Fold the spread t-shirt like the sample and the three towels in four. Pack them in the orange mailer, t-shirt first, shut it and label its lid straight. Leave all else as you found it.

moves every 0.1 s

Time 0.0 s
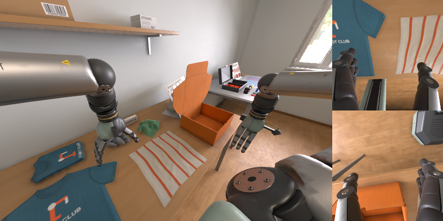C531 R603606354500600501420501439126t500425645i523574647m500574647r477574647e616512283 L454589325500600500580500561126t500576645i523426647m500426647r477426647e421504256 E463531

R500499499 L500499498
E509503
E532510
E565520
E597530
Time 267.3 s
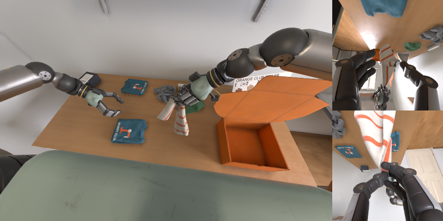C557 R513590324434575508488500401000t500493646i523496645m500509649r477497645e628535282 L438620333576564491512500599051t500535645i523466647m500466647r477466646e359549268 E507557

hold
hold
hold
hold
hold
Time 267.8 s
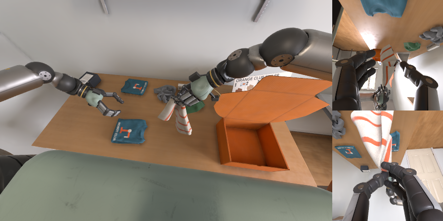C557 R513590324434575508488500401000t500493646i523496645m500509649r477497645e628535282 L438620333576564491512500599051t500535645i523466647m500466647r477466646e359549268 E507557

hold
hold
hold
hold
hold
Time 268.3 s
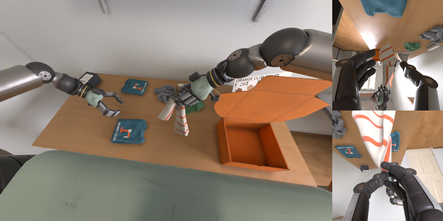C557 R513590324434575508488500401000t500493646i523496645m500509649r477497645e628535282 L438620333576564491512500599051t500535645i523466647m500466647r477466646e359549268 E507557

hold
hold
hold
hold
hold
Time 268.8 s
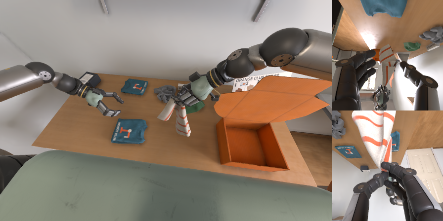C557 R513590324434575508488500401000t500493646i523496645m500509649r477497645e628535282 L438620333576564491512500599051t500535645i523466647m500466647r477466646e359549268 E507557

hold
hold
hold
hold
hold
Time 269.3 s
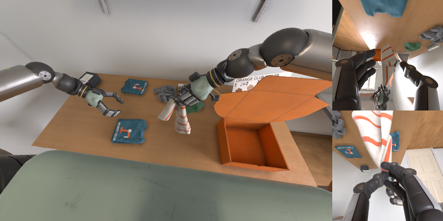C557 R513590324434575508488500401000t500493646i523496645m500509649r477497645e628535282 L438620333576564491512500599051t500535645i523466647m500466647r477466646e359549268 E507557

hold
hold
hold
hold
hold
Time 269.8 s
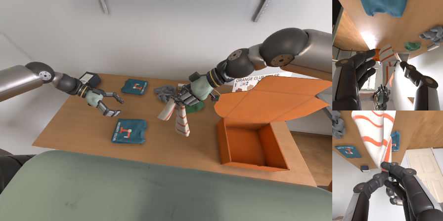C557 R513590324434575508488500401000t500493646i523496645m500509649r477497645e628535282 L438620333576564491512500599051t500535645i523466647m500466647r477466646e359549268 E507557

hold
hold
hold
hold
hold
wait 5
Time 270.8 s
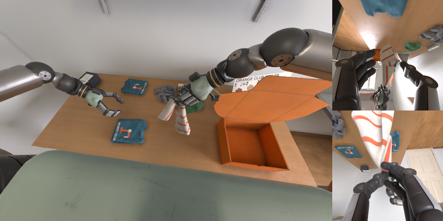C557 R513590324434575508488500401000t500493646i523496645m500509649r477497645e628535282 L438620333576564491512500599051t500535645i523466647m500466647r477466646e359549268 E507557

hold
hold
hold
hold
hold
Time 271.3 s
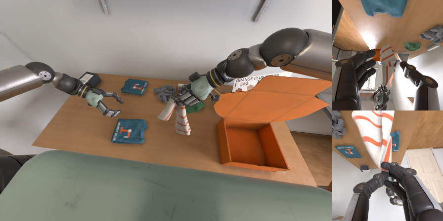C557 R513590324434575508488500401000t500493646i523496645m500509649r477497645e628535282 L438620333576564491512500599051t500535645i523466647m500466647r477466646e359549268 E507557

hold
hold
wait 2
L507499497500500499500
L514500495499500497500
L520501493499500495500
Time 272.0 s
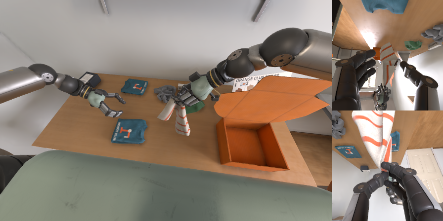C557 R513590324434575508488500401000t500493646i523496645m500509649r477497645e628535282 L442620332578562490512500599051t500535645i523466647m500466647r477466646e359550269 E507557

L525501492499500494500
L529501491500500493500t500497500i500502500m500502500r500502500
L531502491500500492500t500499500i500501500m500501500r500501500
L532502490499500491500t500498500
L533502490499499491500t500495500i500503500m500503500r500503500
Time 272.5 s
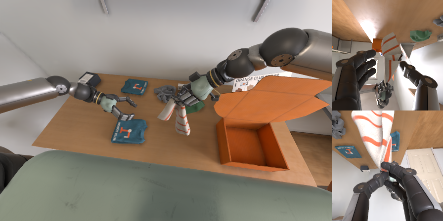C557 R513590324434575508488500401000t500493646i523496645m500509649r477497645e628535282 L458622327586549489513501599049t500534645i523467647m500467647r477467646e360551272 E507557

L533502490499499492500t500499500i500501500m500501500r500501500
L532502490500500492500t500496500i500503500m500502500r500502500
L530502491500500492500t500501500i500501500
L526501492499499493500
L520501493499499494500t500501500
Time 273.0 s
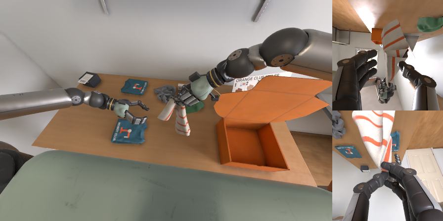C557 R513590324434575508488500401000t500493646i523496645m500509649r477497645e627535282 L474623323592537488512501599046t500532645i523469647m500469647r477469646e362554278 E507557

L514500494500500496500
L508500497
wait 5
L500499499
hold
L500499499
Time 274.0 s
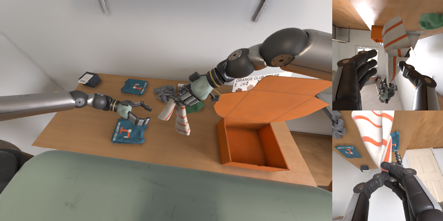C557 R513590324434574508488500401000t500493646i523496645m500509649r477497645e627535282 L477623322593534488512500599046t500532645i523469647m500469647r477469646e363555280 E507557

hold
hold
L504500499t500499500i500501500m500501500r500501500
L508501498t500497500i500502500m500502500
L512502497t500499500m500501500
L515502497t500498500m500501500r500501500
